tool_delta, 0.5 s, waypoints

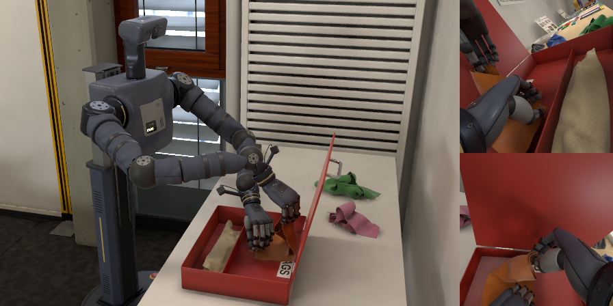R 185 798 1453, 14 97 19, 81 0 -59, 0, tips 16 43 123, 22 56 126, 4 54 124, -13 49 122, -28 51 109. L 79 922 1479, -5 92 -38, -40 34 85, 18, tips 15 -31 124, 21 -64 125, 4 -63 125, -13 -64 122, -28 -66 110. Base. Camera 1747, 0 38 93, 100 0 0

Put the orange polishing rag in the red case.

R517501504500500497500t501515494i499488495m500496498 L486505495501499497501t500500500i500500500m500500499r500500500l500500500 B500500497
